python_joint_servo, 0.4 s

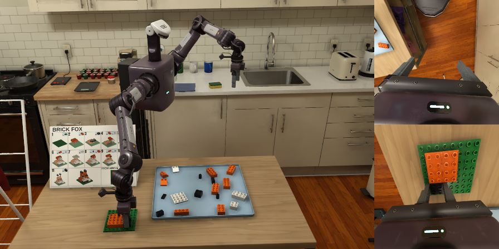R joints -31 102 -26 50 -45 41 48, 232 -783 26, 0 0 -100, -35 93 0, 33. L joints 147 15 -131 88 -74 55 150, 499 116 354, 0 0 -100, 0 100 0, 110. Torso joints 754. Base. Camera 812 -1708 993, -29 85 -44, 95 31 -2
right.servo_j([-0.544, 1.778, -0.453, 0.877, -0.781, 0.724, 0.842])
right.gripper.move(0.033)
left.servo_j([2.574, 0.263, -2.283, 1.534, -1.296, 0.962, 2.615])
left.gripper.move(0.110)
torso.move(0.754)
base.move(0.000, 0.000, 0.000)

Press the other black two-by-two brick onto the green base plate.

right.servo_j([-0.537, 1.779, -0.457, 0.878, -0.784, 0.724, 0.840])
right.gripper.move(0.045)
left.servo_j([2.574, 0.266, -2.283, 1.536, -1.295, 0.960, 2.616])
